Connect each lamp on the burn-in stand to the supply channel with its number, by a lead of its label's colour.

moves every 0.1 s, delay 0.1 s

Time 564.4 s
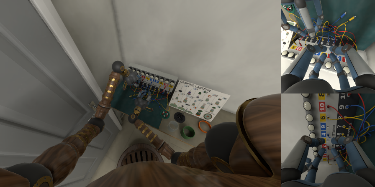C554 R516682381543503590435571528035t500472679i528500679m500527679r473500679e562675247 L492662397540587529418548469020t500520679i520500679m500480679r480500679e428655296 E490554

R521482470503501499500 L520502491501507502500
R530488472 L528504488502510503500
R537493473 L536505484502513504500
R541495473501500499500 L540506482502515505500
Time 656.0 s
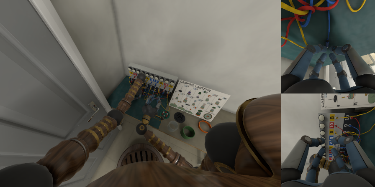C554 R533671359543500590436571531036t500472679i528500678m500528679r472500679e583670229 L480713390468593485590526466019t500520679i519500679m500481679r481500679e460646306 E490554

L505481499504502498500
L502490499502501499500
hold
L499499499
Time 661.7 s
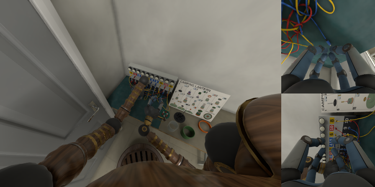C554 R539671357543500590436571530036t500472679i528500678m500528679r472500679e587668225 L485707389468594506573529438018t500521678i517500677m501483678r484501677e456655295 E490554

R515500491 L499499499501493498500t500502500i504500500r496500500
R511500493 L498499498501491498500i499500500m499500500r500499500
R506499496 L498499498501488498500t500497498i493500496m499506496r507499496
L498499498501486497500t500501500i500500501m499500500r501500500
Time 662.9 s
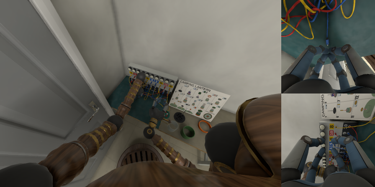C554 R546671353543500590436571531036t500472679i528500678m500528679r472500679e592664220 L484707388475596491596523482013t500518677i514501676m500485676r486501676e459651299 E490554

Lt500487494i483500491m500517491r516500491
Lt500477486i468500478m500532478r532500478
L499499498500500500500t500503501i504500502m500496502r496500502
Lt500507505i511499506m500490506r489500506
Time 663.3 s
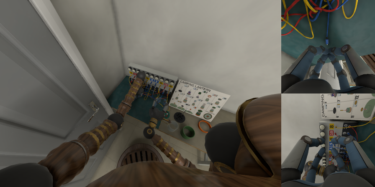C554 R546671353543500590436571531036t500472679i528500678m500528679r472500679e592664220 L484707387475596488596523484003t500513674i509501673m500490673r491501673e460650301 E490554

Lt500506504
L499504499498499501500i506500503
L498510498496499502500
R499499499 L496516498494500503500r499499500
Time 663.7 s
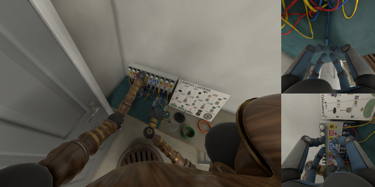C554 R546671353543500590436571531036t500472679i528500678m500528679r472500679e593664220 L484708387474596486596524485019t500519679i519501679m500481679r481501679e461649302 E490554

L493520498493500503500i500499500m500501500r500499500
L492518499495500502500
L492514499
L494510499
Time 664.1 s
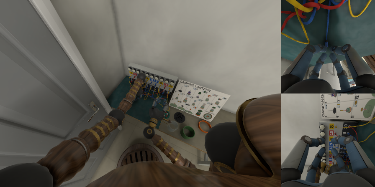C554 R546671353543500590436571530036t500472679i528500678m500528679r472500679e592664220 L482716387470593477595527482019t500520679i520500679m500481679r480500679e462644306 E490554

L497506499
L499502499
hold
hold
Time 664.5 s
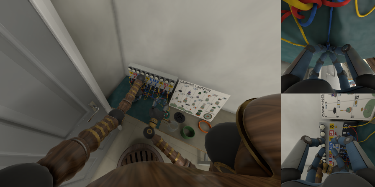C554 R546671353543500590436571531036t500472679i528500678m500528679r472500679e593664220 L480719387470593477595527482019t500519679i520500679m500481679r481500679e462644307 E490554

Lt500499500i498500500m500502500r501500500
Lt500495500i495500500m500506500r505500500
hold
Lt500495500i500501499m500506499r505500500
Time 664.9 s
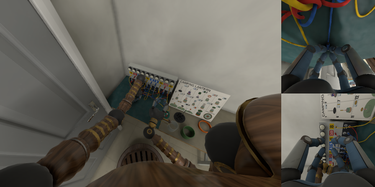C554 R546671353543500590436571531036t500472679i528500678m500528679r472500679e592664220 L480719387470593478595526482015t500518679i518499679m500483680r482500679e462645306 E490554

Lt500494500i501501499m500506499r505500500
Lm500506500r505500500
Lt500493499m500505500r506500500
Lt500493499m499507501r507500499
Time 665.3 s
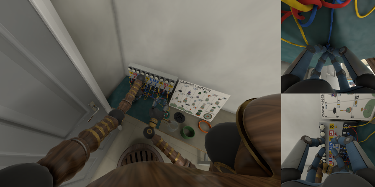C554 R546671353543500590436571531036t500472679i528500678m500528679r472500679e592664220 L480719387470593478595526482004t500513680i519498679m501489680r487500680e462645306 E490554

Lt500492499m499508500r509500501
Lt500491499m499508498r510500499
Lt500488497i493502497m499511495r514500494
Lt500489493i489502495m498515493r518500491
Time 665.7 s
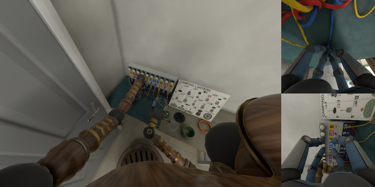C554 R546671354543500590436571531036t500472679i528500678m500528679r472500679e592664220 L480719387470593478595526482000t500510682i520498679m502492683r488500685e462645307 E490554

Lt500488492i487502495m497516492r518501491
Lt500487492i487502494m497518491r519501491
Lt500486492i486502493m497518490r520501490
Lt500485491i485501492m497520489r522501489
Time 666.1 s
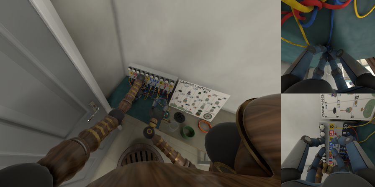C554 R546671354543500590436571531036t500472679i528500678m500528679r472500679e592664220 L480719387470593478595526482000t500510682i518499679m503493682r490499683e462645307 E490554

Lt500484491i484501492m497521489r523500488
Li483501491r524500487
L498500499t500488492i487501493m497516491r519500490
Lt500499495i494501496m497502496r505500494
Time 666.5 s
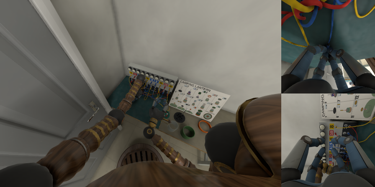C554 R546671354543500590436571531036t500472679i528500678m500528679r472500679e592664220 L480719387470593478595526482000t500510682i518499679m503494682r490500684e462645307 E490554

L498499499t500511500i500501499m497489498r493500496
Lt500509498i502501500m497487497r491500495
hold
hold
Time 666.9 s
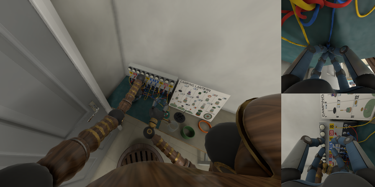C554 R546671353543500590436571530036t500472679i528500678m500528679r472500679e592664220 L480718387470593478595526482010t500518680i518500678m501488679r485500680e462645306 E490554

hold
hold
L499499499500505500500
L499500500500509500500
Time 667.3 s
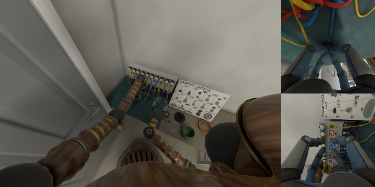C554 R546671353543500590436571531036t500472679i528500678m500528679r472500679e592664220 L480718387470593478595526482019t500520679i519500679m500481679r481500679e462645306 E490554

L499500499500506500500
L499499499500502500500
hold
hold
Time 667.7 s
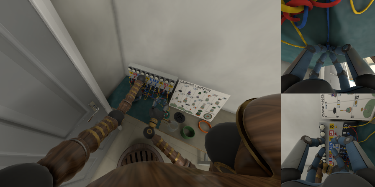C554 R546671353543500590436571531036t500472679i528500678m500528679r472500679e592664220 L480719387468593480593526474019t500520679i519500679m500481679r481500679e461645306 E490554

Lt500498500i497500500m500503500r502500500
Lt500496500i495500500m500505500r505500500
Lt500496500i495500500m500505500
Lt500495500i494500500m500505500r505500500
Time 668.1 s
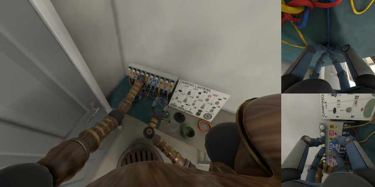C554 R546671353543500590436571531036t500472679i528500678m500528679r472500679e592664220 L480719387468593480593527474015t500518679i517500679m500483679r482500679e461645306 E490554

Lt500495500i494501499m500505500r505500500
Lt500495500i493501499m500506500r505500500
Lt500494500i492502499m500506500r506500500
Lt500493499i491502498m500506499r506500499
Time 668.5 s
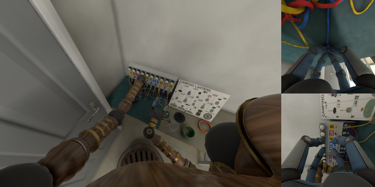C554 R546671353543500590436571531036t500472679i528500678m500528679r472500679e592664220 L480718387468593480593526474006t500514680i515498681m500488680r487500680e461645306 E490554

Lt500495498i493502497m500505498r504500498
Lt500483490i475502485m500523486r522500487
Lt500472481i458502470m500540471r538500472
Lt500465474i450502456m500549457r547500459
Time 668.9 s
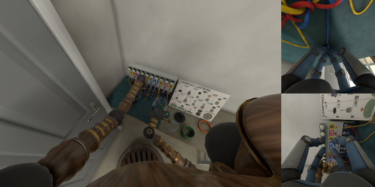C554 R546671353543500590436571531036t500472679i528500678m500528679r472500679e592664220 L480718388468593480593526474001t500511680i512498681m500490681r489500680e461645306 E490554

hold
Lm500547458
hold
hold
L500498498501500500500
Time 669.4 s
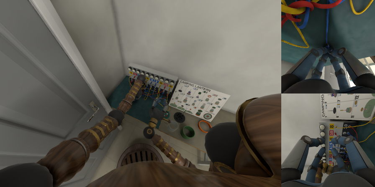C554 R546671353543500590436571531036t500472679i528500678m500528679r472500679e592664220 L480718387468593480593526474000t500510680i512497681m500492680r491501679e461645306 E490554

L501496497502500499500
L503492497503500498500t500470479i456503465m500541467r540499468
L504488497504500498500t500476484i463503473m500534475r533499476
L506486496505502498500t500481489i471503481m500526483r525499484
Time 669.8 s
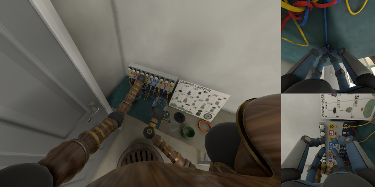C554 R546671353543500590436571531036t500472679i528500678m500528679r472500679e593664220 L481716387470594484593525475000t500510680i512497681m500492680r491501679e461648303 E490554

L507485496506505498500t500482489i472503482m500525483
L507486496505508499500t500480488i469502480m500528481r527499482
L507488497504511499500t500477485i465502476m500532477r532499478
L508490497504514500500t500482489i472502482m500526483r525499484
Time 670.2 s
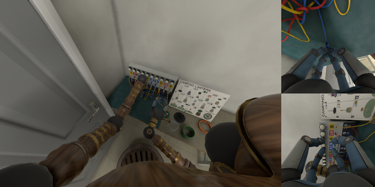C554 R546671353543500590436571531036t500472679i528500678m500528679r472500679e593664220 L485710386471596494591525469000t500511680i512498681m500491680r490501680e459652298 E490554

L508490498503517501500
L507491498503518501500
L506491498503517501500t500478486i467502477m501530478r530499479
L506491497503517501500t500475483i463502473m501534474r534499475
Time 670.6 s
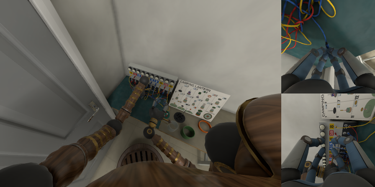C554 R546671353543500590436571531036t500472679i528500678m500528679r472500679e592664220 L488706386471595507580528448000t500511680i512497681m499491680r490501680e457656293 E490554

L506491498503517501500t500476484i464503474m500533475r533499476
L507491498503517501500t500480488i470503480m500528482r527499482
L507491497503517501500t500477485i465503475m501532477r532499477
L506491498504517501500t500480488i470503480m501528481r527499482
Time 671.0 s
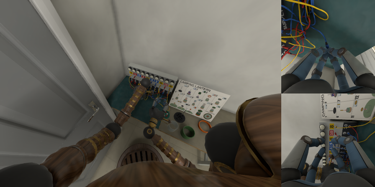C554 R546671354543500590436571531036t500472679i528500678m500528679r472500679e592664220 L492702386472594518563532430000t500511680i512497681m499491680r490501680e455659289 E490554

L506491498504517501500t500481489m501527482
L506491497503517501500t500482489i472503482m501526483r525499484e491505492
L506491498503517501500t500480488i469503480m501528481r528499482
L506492498503517501500t500477484i465503475m501532476r532499477
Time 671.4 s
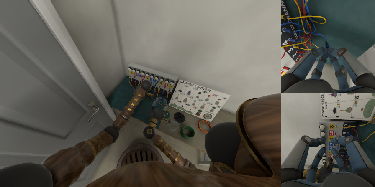C554 R546671354543500590436571531036t500472679i528500678m500528679r472500679e592664220 L495698386477593530542537417000t500511680i512497681m499491680r490501680e452662284 E490554

L505491499503517500500t500482489i472503482m501526483r525499484
L503491500503517499500t500480488i470503480m501528481r527499482
L502492502503517497500t500477485i465503475m501532477r532499477
L500492504503517495500t500482489i472503482m501526483r525499484
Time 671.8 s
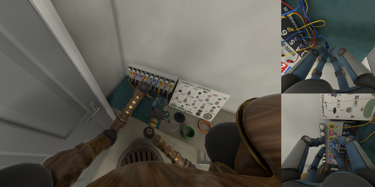C554 R546671354543500590436571531036t500472679i528500678m500528679r472500679e592664220 L497695386487591539519541411000t500511680i512497681m499492680r490501680e449664280 E490554

L497492505503516494500
L496493506502516494500t500480488i470503480m501528481r528499482
L496493507502517493500t500482489i472502482m501526483r525499484
L496493507502517493500t500480487i469503479m501528481r528499481
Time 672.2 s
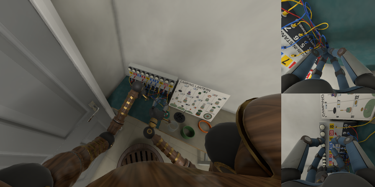C554 R546671354543500590436571531036t500472679i528500678m500528679r472500679e593664220 L497692390505590543500543410000t500511680i512497681m499491680r490501680e445667276 E490554

R499499499 L496493507502516493500t500481488i470503480m501527482r527499482
R494500501 L496492508502516493500t500480488m501528481
R488500504 L496493508502516492500t500477485i465503475m501532477r532499477
R480501509 L497493508502516492500t500474482i461503470m501536472r536499472
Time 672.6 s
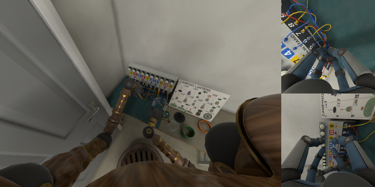C554 R545671354543500590436571531036t500472679i528500678m500528679r472500679e592665221 L497689393525587542482547414000t500511680i512497681m499492680r490501680e441667275 E490554

R472502513500499500500 L496493508502516493500t500471479i457503466m501540467r540499468
R464503516 L495493507502516493500t500468477i454503461m501544463r543499464
R458503519500498500500 L497493507502517493500t500466474i450503456m501547458r546499459
R456503520 L496493508502516493500
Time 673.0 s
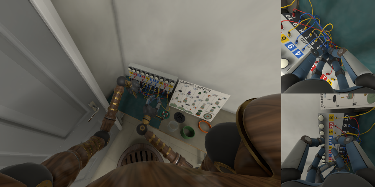C554 R531673361542499591436571530036t500472679i528500678m500528679r472500679e583669229 L496686397544582536467552421000t500510680i511497681m499492680r490501680e437666278 E490554

R456503520500498500500 L496492508502516493500
R456503520 L497493508502516493500t500468476i453503460m501544462r544499463
R456503520499498501500 L498493508501517493500i452503459m501545461r544499462
R456503521499498501500 L497493508501517493500i453503460m501544462r544499463
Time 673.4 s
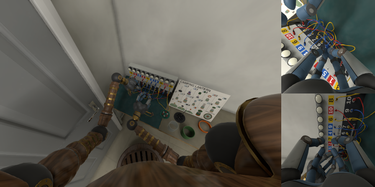C554 R512674370541499591436571529036t500472679i528500678m500528679r472500679e569674242 L496683400560576525454559433000t500510680i511497681m499492680r490501680e434662284 E490554

R458503520500498500500 L496492508502515493500i452503459m501545461r544499462
R464502517500498500500 L497493507502513493500t500466474i451503456m501546458r546499459
R470502514 L499494505501512495500
R478501509499498500500 L500495503501509497500
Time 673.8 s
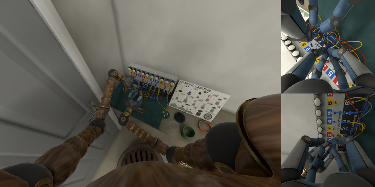C554 R495676379539499592435571528036t500472679i528500678m500528679r472500679e556675255 L495681403572569512447565446000t500510680i511497681m499492680r491501680e431657293 E490554

R486500505 L500497502501505498500
R494500502 L500498500500502499500
hold
hold
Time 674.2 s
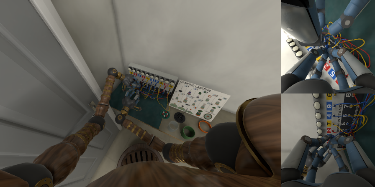C554 R489676381538500593435571527036t500472679i528500678m500528679r472500679e550675260 L495680404574567507445567450000t500510680i511497681m499492680r491501680e430653298 E490554

hold
R501499499
hold
R501499499 L501499499
R502499499 L502499499
hold
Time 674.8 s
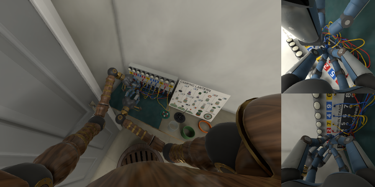C554 R489676381538500593435571526036t500472679i528500678m500528679r472500679e551675260 L495680404574567507445567450000t500510680i511497681m499492680r491501680e430653298 E490554

hold
hold
R503500502500497501500
R507500504499493501500
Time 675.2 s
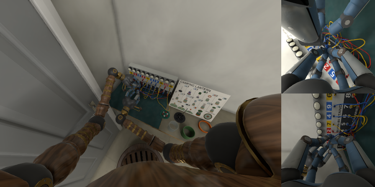C554 R489676381537500593434571526036t500472679i528500678m500528679r472500679e551675259 L496680405574567507445567450000t500510680i511497681m499492680r491501680e430653298 E490554

R513500506498488501500
R516501508498484501500
R516501510498484501500
R514502511498485501500t500501500i499500500m500499500r501500500
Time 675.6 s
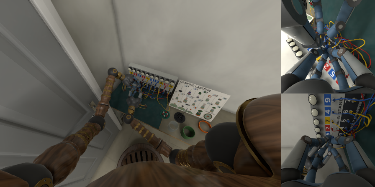C554 R494677385519504598430570511036t500472679i528500678m500528679r472500679e560675251 L495680405574567507445567450000t500510680i511497681m499492680r491501680e430653298 E490554

R510506512499489501500t500504498i495500498m500495498r506500498
R506510513500494501500t500502500i499500500m500498500r502500500
R503510514t500501500m500499500r501500500
R501507514t500506497i491500496m500491496r509500496
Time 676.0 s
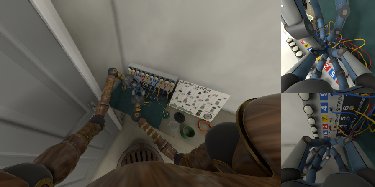C554 R497680392506505600428569500031t500475678i525500678m500525678r475500678e566675246 L495680405574567507445567450000t500510680i511497681m499492680r491501680e429653298 E490554

R501505510t500501500i500500501m500499501r501500501
R500502506t500502499i498500499m500497499r503500499 L500499498
R500500502t500508496i489501494m500488494r512500494
Rt500499501i501501501m500500501r499500501
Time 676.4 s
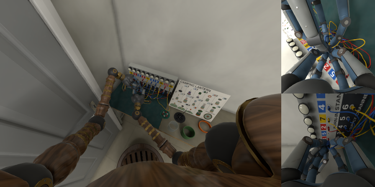C554 R497682396506505600428570500023t500478677i522499677m500521677r480500677e564675248 L495680404574567507445567450000t500510680i511497681m499492680r491501680e430653298 E490554

Rt500504498i492500497m500492496r508500496
Rt500495504i507500505m500507505r493500505
Rt500500502i502500503m500502503r498500503
Ri502500504m500502504r498500504
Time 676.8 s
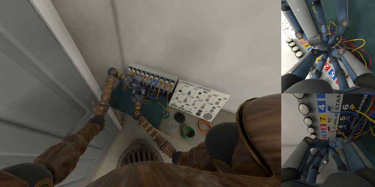C554 R498682396506505600428570500019t500479678i519500677m500518677r483500677e564675248 L495680404574567507445567450000t500510680i511497681m499492680r491501680e430653298 E490554

Rt500504501i497500501m500497501r502499502
Rt500504501i495500500m500495500r504499501
Rt500505500i494500500m500494500r505499500
Rt500506500i494500500m500495500r506499500
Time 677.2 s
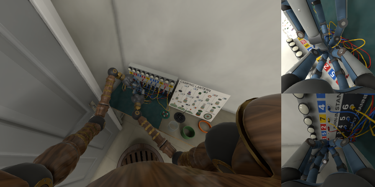C554 R497682396506505600428570500014t500482679i518500679m500516679r484501679e564675248 L495680405574567507445567450000t500510680i511497681m499492680r490501680e430653298 E490554

Rt500506499i494500499m500494499r506499499
R500499500t500502499i498500499m500496499r507499499
Rt500507497i491500496m500492496r509499496
Rt500515492i479500488m500481488r520499487
